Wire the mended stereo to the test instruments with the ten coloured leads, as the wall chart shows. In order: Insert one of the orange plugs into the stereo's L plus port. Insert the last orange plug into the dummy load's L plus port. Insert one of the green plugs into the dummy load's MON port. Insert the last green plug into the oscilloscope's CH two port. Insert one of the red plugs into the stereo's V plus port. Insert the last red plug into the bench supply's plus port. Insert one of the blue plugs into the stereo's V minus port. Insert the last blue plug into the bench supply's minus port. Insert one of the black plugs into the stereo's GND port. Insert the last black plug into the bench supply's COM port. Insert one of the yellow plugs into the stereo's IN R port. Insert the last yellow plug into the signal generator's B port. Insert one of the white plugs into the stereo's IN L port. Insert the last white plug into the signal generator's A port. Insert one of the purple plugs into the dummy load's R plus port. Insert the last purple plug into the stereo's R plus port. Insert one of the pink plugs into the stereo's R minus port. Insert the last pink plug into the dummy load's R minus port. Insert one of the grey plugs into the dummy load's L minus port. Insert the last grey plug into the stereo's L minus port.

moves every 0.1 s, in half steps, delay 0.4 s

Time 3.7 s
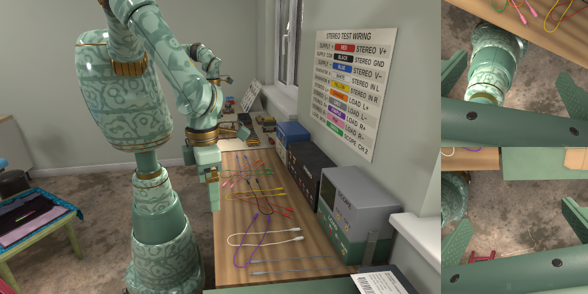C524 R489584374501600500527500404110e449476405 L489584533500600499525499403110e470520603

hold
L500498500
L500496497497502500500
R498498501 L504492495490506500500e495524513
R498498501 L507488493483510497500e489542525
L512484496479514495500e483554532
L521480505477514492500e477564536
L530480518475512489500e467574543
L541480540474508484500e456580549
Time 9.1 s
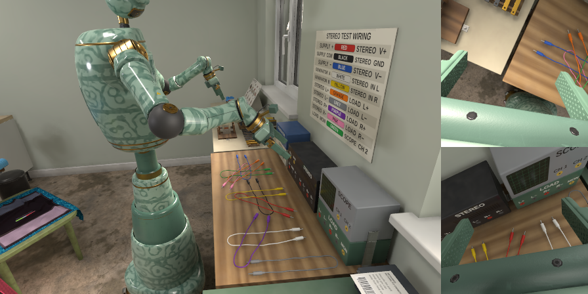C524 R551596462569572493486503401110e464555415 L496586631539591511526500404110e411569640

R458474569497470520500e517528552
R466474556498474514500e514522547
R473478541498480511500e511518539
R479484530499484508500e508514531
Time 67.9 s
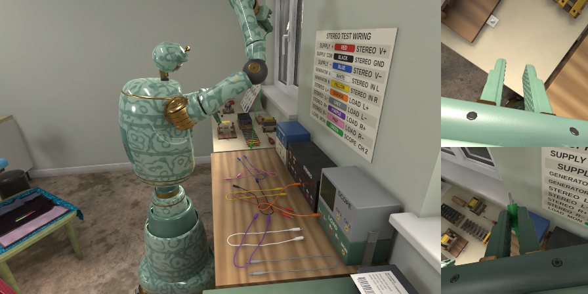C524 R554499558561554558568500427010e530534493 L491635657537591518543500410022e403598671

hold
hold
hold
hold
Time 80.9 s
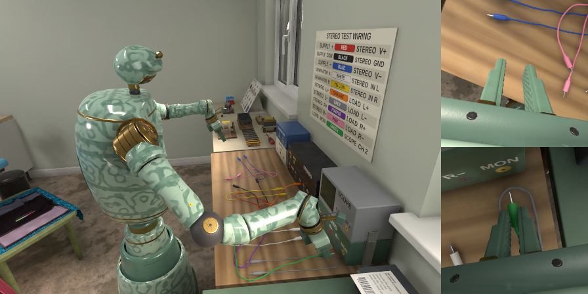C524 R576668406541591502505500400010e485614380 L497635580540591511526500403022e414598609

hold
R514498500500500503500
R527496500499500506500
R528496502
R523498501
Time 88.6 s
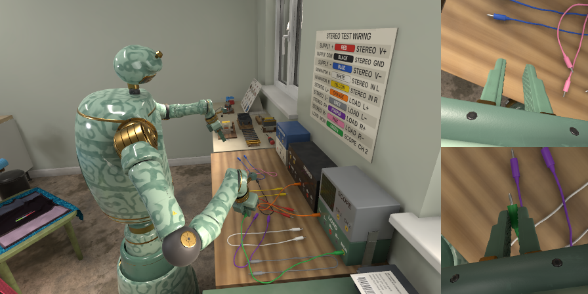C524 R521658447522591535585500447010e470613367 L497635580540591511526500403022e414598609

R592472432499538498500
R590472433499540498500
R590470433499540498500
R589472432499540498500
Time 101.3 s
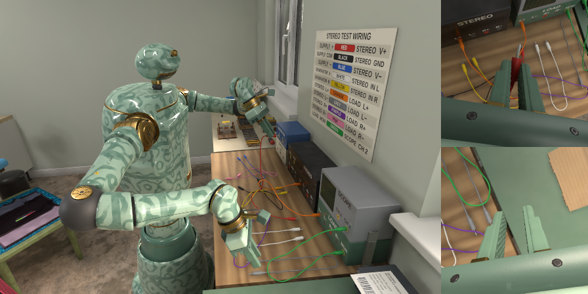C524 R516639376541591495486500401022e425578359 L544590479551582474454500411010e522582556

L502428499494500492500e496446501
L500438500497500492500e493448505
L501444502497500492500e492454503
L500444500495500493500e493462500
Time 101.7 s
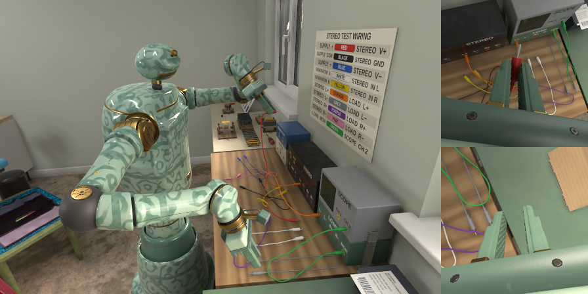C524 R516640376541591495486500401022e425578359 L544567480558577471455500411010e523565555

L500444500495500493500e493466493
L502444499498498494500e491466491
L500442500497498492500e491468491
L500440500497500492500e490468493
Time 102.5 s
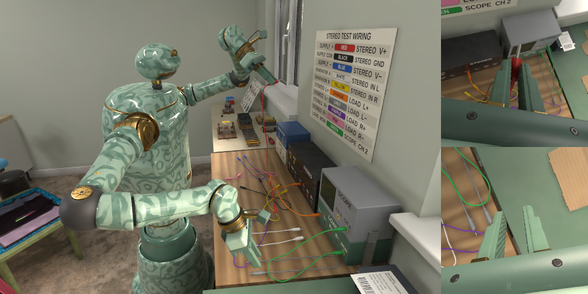C524 R516639376541591495486500401022e425578359 L544541479565569468456500410010e520547554

L503392500492500486500e473450470
L501396502495498486500e471456469
L500418503495498489500
L500446500497498492500
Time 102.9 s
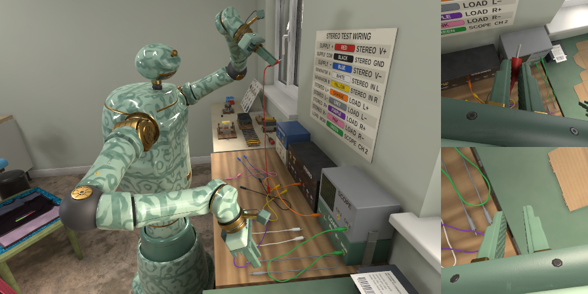C524 R516640376541591495486500401022e425578359 L545523479570563467457500410010e516537551

L501472502
L501490502499500498500
hold
hold
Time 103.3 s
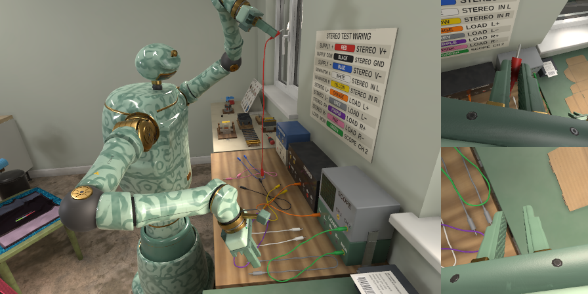C524 R516639376541591495486500401022e425578359 L545502479575556464457500410010e510527545

hold
hold
hold
hold
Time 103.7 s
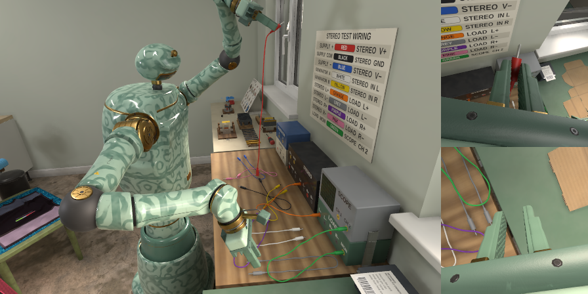C524 R516639376541591495486500401022e425578359 L545498479576554464457500409010e509526543

hold
hold
hold
hold
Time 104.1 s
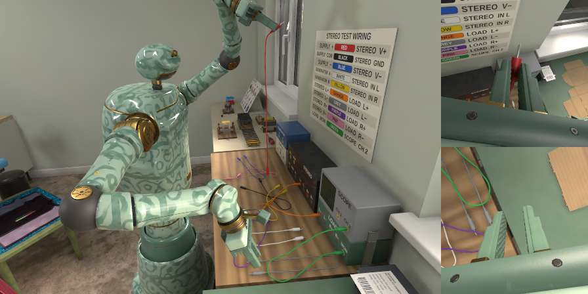C524 R516639376541591495486500401022e425578359 L545498479576554464457500409010e509526543

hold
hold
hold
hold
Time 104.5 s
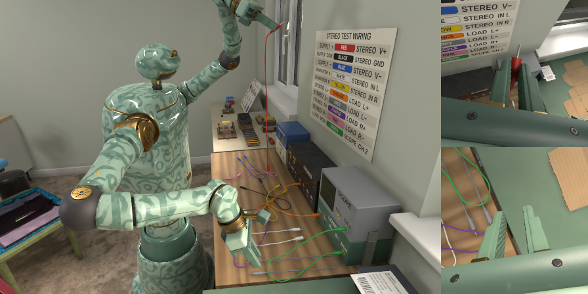C524 R516639376541591495486500401022e425578359 L545498479576554464457500409010e509526543

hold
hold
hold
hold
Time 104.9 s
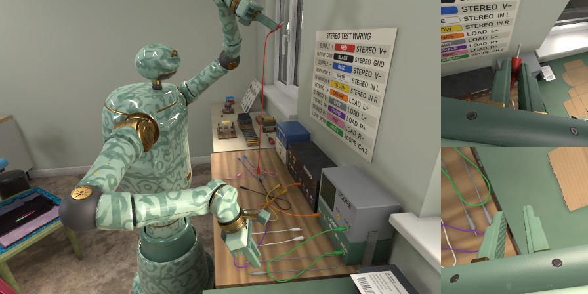C524 R516639376541591495486500401022e425578359 L545498479576554464457500409010e509526543

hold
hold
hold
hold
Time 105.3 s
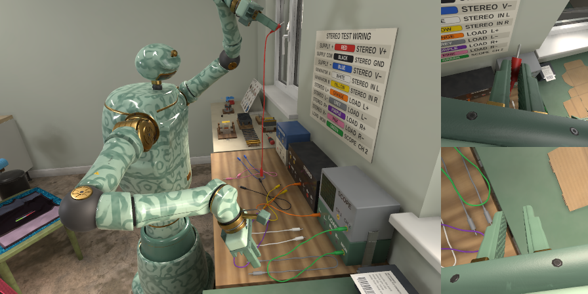C524 R516639376541591495486500401022e425578359 L545498479576554464457500409010e509526543

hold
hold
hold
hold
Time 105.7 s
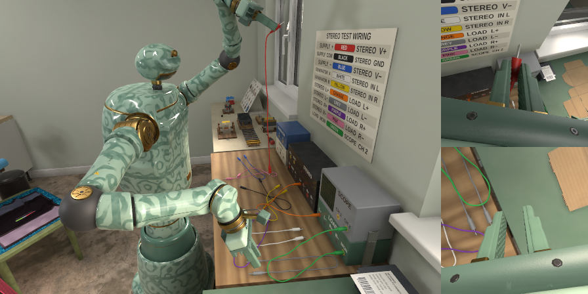C524 R516639376541591495486500401022e425578359 L545498479576554464457500409010e509526543

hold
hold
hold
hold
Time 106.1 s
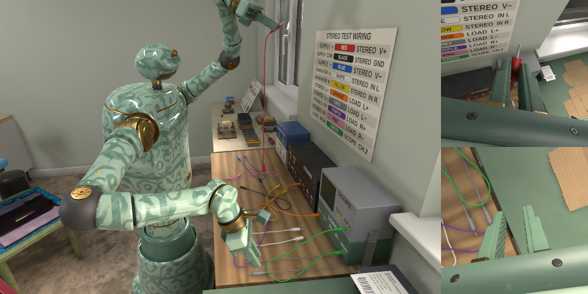C524 R516639376541591495486500401022e425578359 L545498479576554464457500409010e509526543

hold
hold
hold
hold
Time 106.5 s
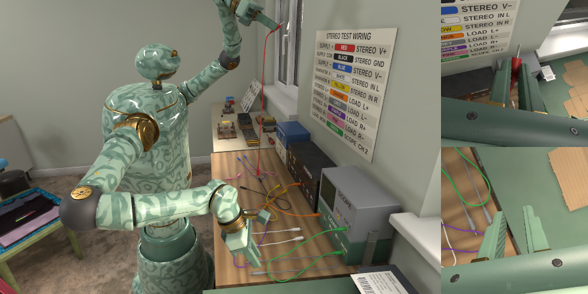C524 R516639376541591495486500401022e425578359 L545498479576554464457500409010e509526543

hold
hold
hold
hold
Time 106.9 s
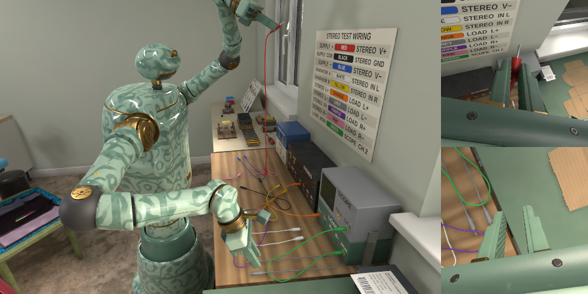C524 R516639376541591495486500401022e425578359 L545498479576554464457500409010e509526543

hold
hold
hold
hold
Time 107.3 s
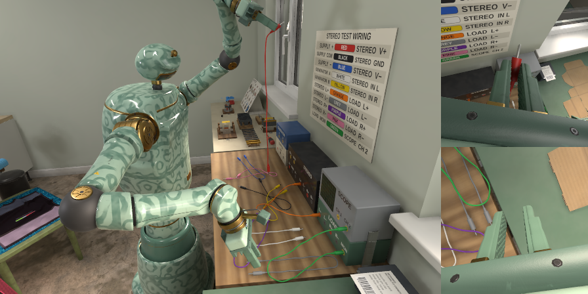C524 R516639376541591495486500401022e425578359 L545498479576554464457500409010e509526543

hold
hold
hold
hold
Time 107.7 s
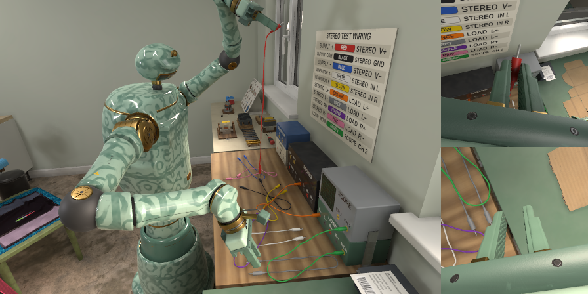C524 R516639376541591495486500401022e425578359 L545498479576554464457500409010e509526543

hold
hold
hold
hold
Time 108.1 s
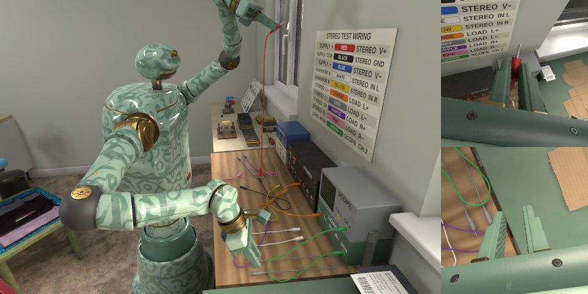C524 R516639376541591495486500401022e425578359 L545498479576554464457500409010e509526543

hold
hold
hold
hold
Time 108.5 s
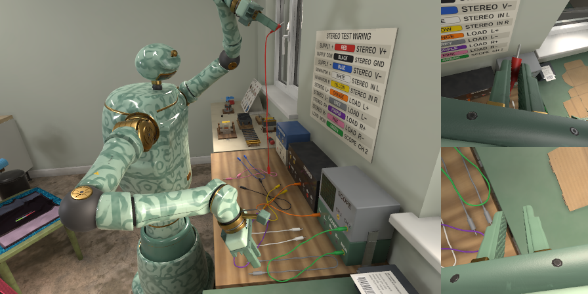C524 R516639376541591495486500401022e425578359 L545498479576554464457500409010e509526543

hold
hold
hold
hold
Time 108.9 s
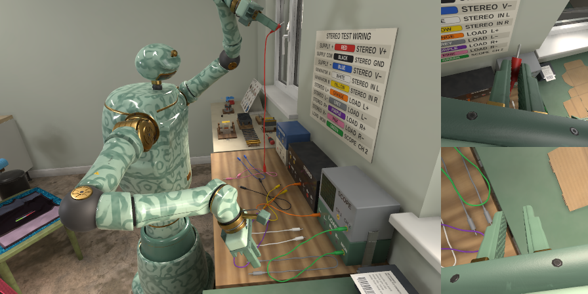C524 R516639376541591495486500401022e425578359 L545498479576554464457500409010e509526543

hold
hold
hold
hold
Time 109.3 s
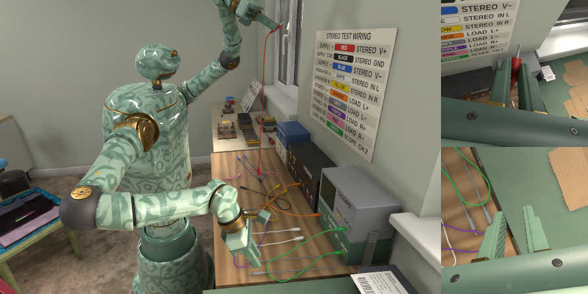C524 R516639376541591495486500401022e425578359 L545498479576554464457500409010e509526543

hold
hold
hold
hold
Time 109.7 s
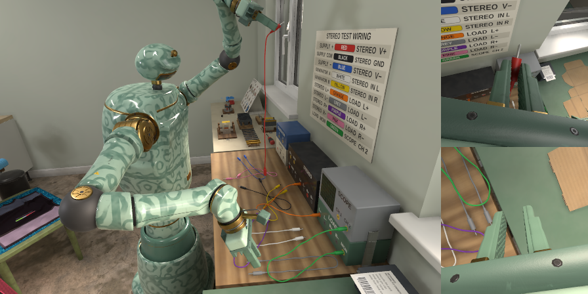C524 R516639376541591495486500401022e425578359 L545498479576554464457500409010e509526543

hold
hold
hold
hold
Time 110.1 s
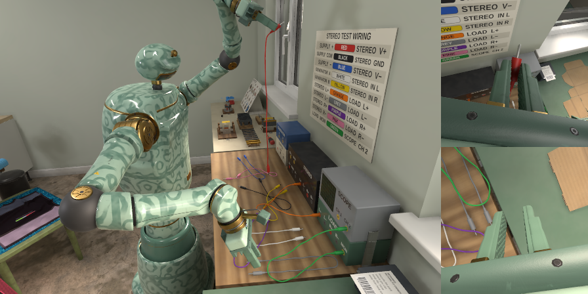C524 R516639376541591495486500401022e425578359 L545498479576554464457500409010e509526543

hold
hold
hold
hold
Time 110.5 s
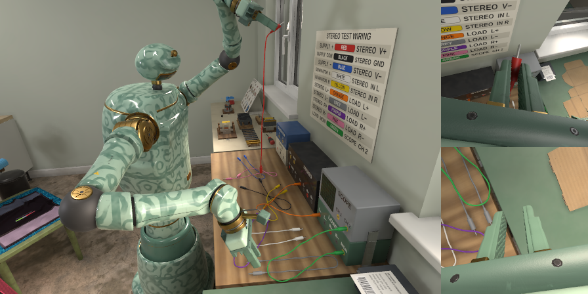C524 R516639376541591495486500401022e425578359 L545498479576554464457500409010e509526543

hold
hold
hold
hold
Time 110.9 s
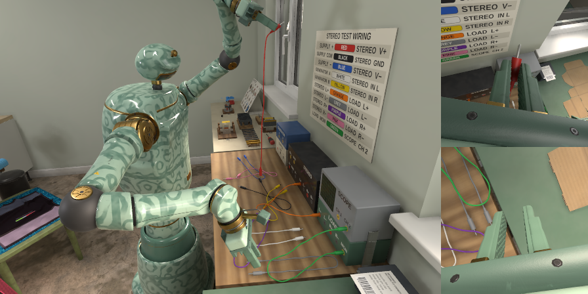C524 R516639376541591495486500401022e425578359 L545498479576554464457500409010e509526543

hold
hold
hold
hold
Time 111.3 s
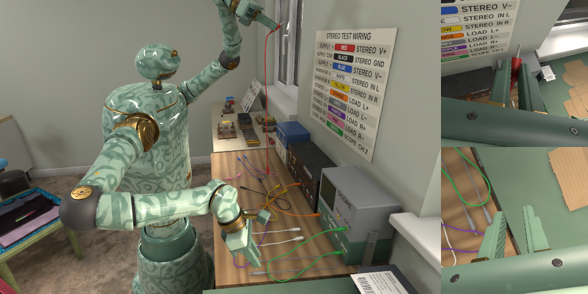C524 R516639376541591495486500401022e425578359 L545498479576554464457500409010e509526543

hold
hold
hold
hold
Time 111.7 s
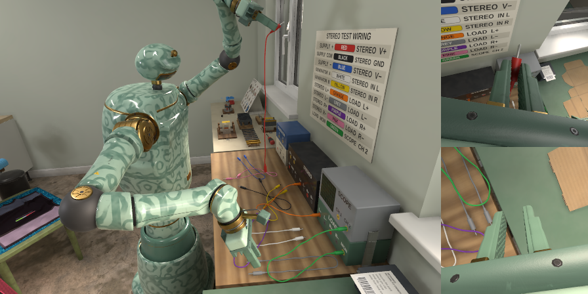C524 R516639376541591495486500401022e425578359 L545498479576554464457500409010e509526543

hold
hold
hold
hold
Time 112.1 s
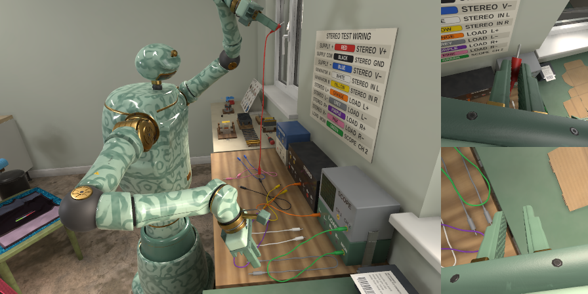C524 R516639376541591495486500401022e425578359 L545498479576554464457500409010e509526543

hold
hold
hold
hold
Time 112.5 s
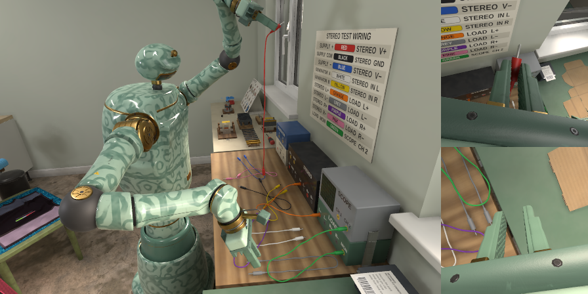C524 R516639376541591495486500401022e425578359 L545498479576554464457500409010e509526543

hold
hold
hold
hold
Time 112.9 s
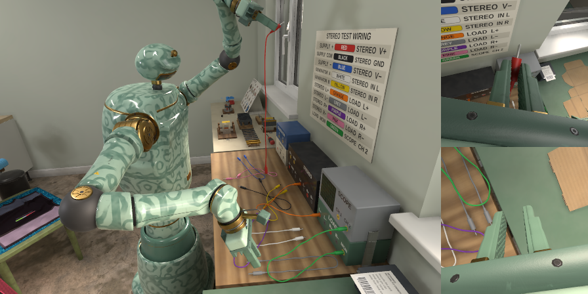C524 R516639376541591495486500401022e425578359 L545498479576554464457500409010e509526543

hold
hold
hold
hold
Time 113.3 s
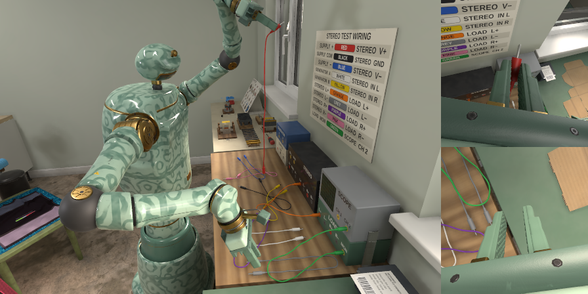C524 R516639376541591495486500401022e425578359 L545498479576554464457500409010e509526543

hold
L502500516
L507500534
L511500549
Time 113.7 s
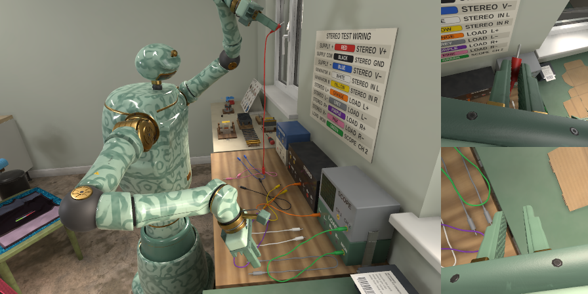C524 R516639376541591495486500401022e425578359 L545498479576554464457500409010e509526543

L514500557
L514502557
L512502558e505506555
L515502566
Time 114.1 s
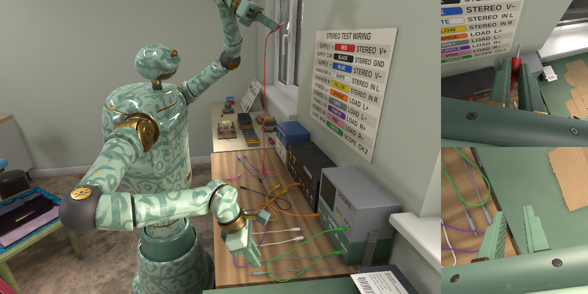C524 R516639376541591495486501401022e425578359 L546498484576554464457500410010e510526546

L517502579
L521502591
L524502599
L526504605e501528560
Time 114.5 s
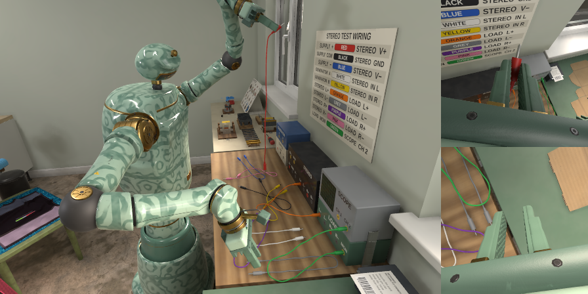C524 R516639376541591495486501401022e425578359 L550499498576554464457500410010e512528560

L525506607e501532556
L527514606
L525522603e488534573
L521532598
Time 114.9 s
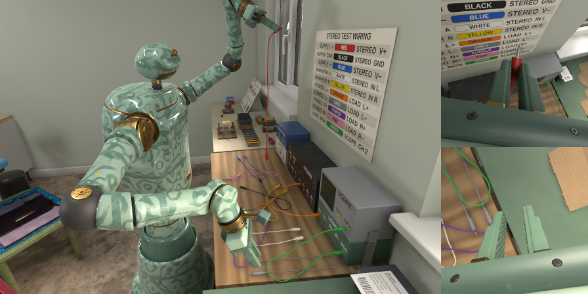C524 R516639376541591495486500401022e425578359 L555500519576554464457500410010e512534574

L520540594
L520546589501500502500
L517550586502498503500
L507556581502496506500e482548547
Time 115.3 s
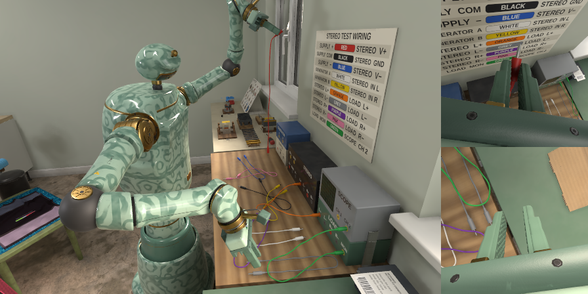C524 R517639376541591495486501401022e425578359 L561503538576554464457500410010e512539585

L499562577503496508500
L495572572504496509500
L492582567504496509500
L489588564505494511500e462560550
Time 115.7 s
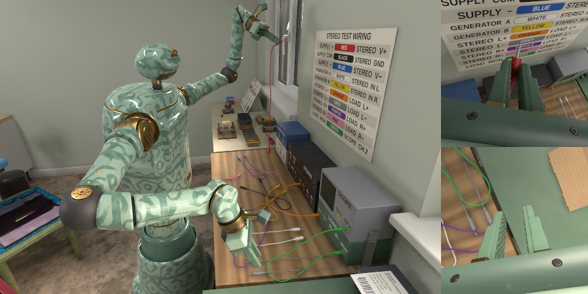C524 R517639376541591495486501401022e425578359 L565514557576555465458500409010e509550598

L485592562505494511500e457560546
L482594557505494514500e449554546
L475594555506494515500e441542547
L471598553507492517500e434538545
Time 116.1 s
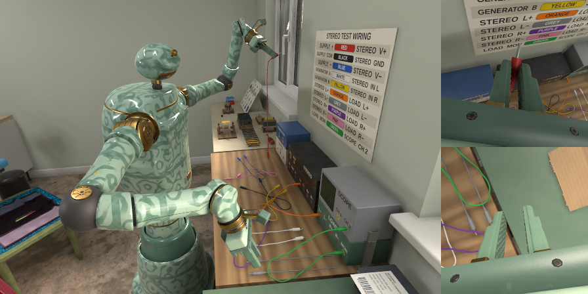C524 R516639376541591495486500401022e425578359 L564533575573561470462500408010e500565612

L467598550506492518500e427532542
L465600547507490520500e426526538
L467602543507490520500e427524532
L472604533506490518500e439528521
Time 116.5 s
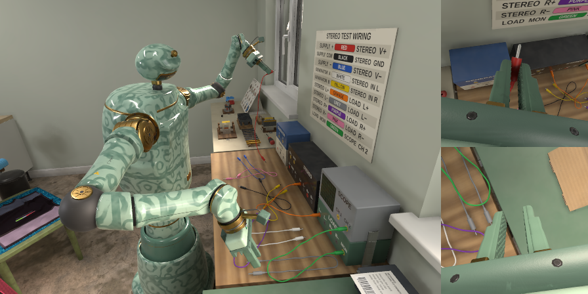C524 R516639376541591495486500401022e425578359 L560551585569568475466500406010e491574619

L476606522504490519500e461538508
L483604507504490517500e480546497
L488598497503490515500e489548491
L491592487502490513500e493546487
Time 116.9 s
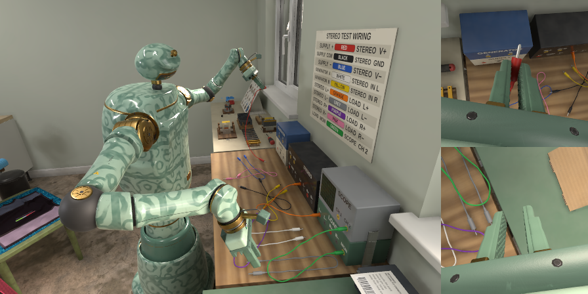C524 R516639376541591495486501401022e425578359 L554573595561577483473500404010e476580628

L493590480504492512500e495546486
L497590472503492510500e500546483
L500590463501490509500e504548478
L507588451501490509500e513546473
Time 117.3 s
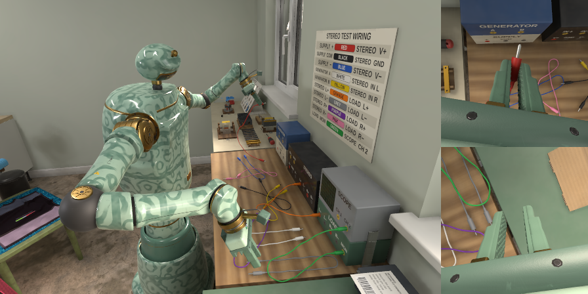C524 R516639376541591495486500401022e425578359 L551597595552585489481499402010e469593627

L511586440502490506500e522548465
L515582432501492504500e527554456
L518578426500492503500e530558446
L520574424500492503500e531558441
